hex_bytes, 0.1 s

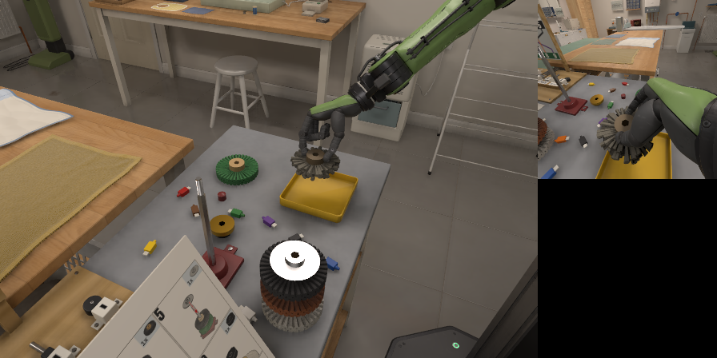R 95 456 650, -26 80 -54, -91 -2 41, 22, tips 16 21 124, 14 69 125, 7 45 63, -10 43 56. Camera 594, -1 63 78, 100 1 0

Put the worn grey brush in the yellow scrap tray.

7367E78757C17F5842ED6800800800800800800800800800800800800
